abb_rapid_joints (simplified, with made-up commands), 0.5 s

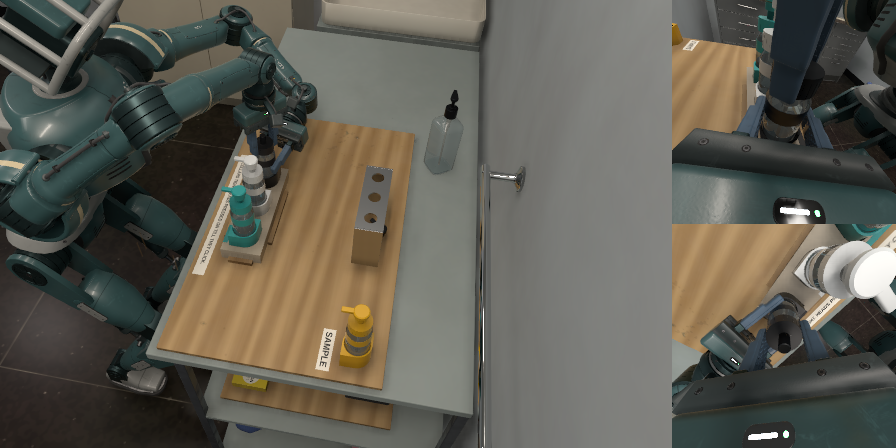R joints 129 -10 -114 80 -44 72 111, 381 120 155, 0 0 -100, -61 -79 0, 44. L joints 73 62 -88 104 -22 62 -95, 380 116 98, -27 -93 -25, -96 28 0, 48. Torso joints 262. Base. Camera 681 -761 1004, -9 63 -78, 98 18 3
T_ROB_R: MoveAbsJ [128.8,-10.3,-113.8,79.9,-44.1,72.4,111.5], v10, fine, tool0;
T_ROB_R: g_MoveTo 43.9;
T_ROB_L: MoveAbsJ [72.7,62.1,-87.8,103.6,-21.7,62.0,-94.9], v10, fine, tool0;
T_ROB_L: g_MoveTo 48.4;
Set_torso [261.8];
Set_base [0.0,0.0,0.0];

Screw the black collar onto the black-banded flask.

T_ROB_R: MoveAbsJ [134.4,-12.9,-120.0,80.0,-35.6,68.4,147.0], v50, fine, tool0;
T_ROB_R: g_MoveTo 34.2;
T_ROB_L: MoveAbsJ [72.7,62.2,-87.8,103.6,-21.7,62.1,-94.8], v10, fine, tool0;
T_ROB_L: g_MoveTo 38.8;
Set_base [0.1,-0.1,0.0];
